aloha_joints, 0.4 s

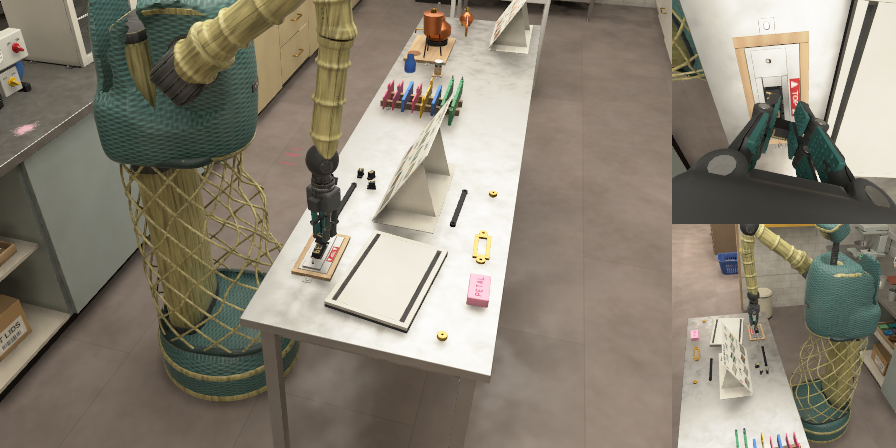R joints 132 6 -12 137 -38 8 -35, 465 -321 95, 1 0 -100, 87 -48 1, 21. Torso joints 761. Base. Camera 734 -1676 1149, -14 79 -60, 99 17 -1
[2.299, 0.101, -0.203, 2.392, -0.666, 0.135, -0.613, 0.19, 0.761, 0.000, 0.000, 0.000]

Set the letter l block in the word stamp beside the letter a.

[2.221, -0.075, -0.140, 2.403, -0.738, 0.243, -0.731, 0.11, 0.761, 0.000, 0.000, 0.000]
